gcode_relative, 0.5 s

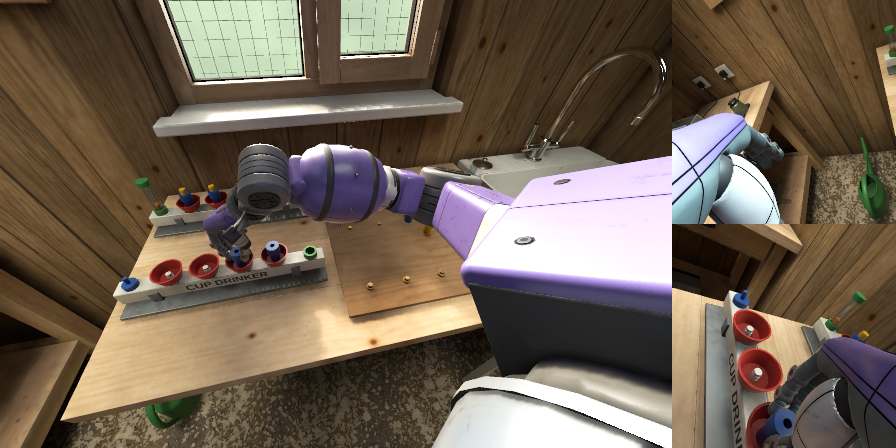R 504 -124 96, 0 -1 -100, 92 39 -1, 17, tips 15 30 124, 25 61 125, 7 63 126, -10 40 59. L 400 361 341, 0 0 -100, -100 0 0, 96, tips 15 12 123, 21 -106 124, 4 -106 125, -13 -107 122. Base. Head -44 44. Camera 147 -57 474, 52 -50 -70, -69 -72 0

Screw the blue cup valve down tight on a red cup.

T1 G91 G1 X-0.4 Y0.8 Z-0.2 A0.2 B0.0 C-26.7 S1.6
T1 M100 (ring) 0.0 1.0 -1.7
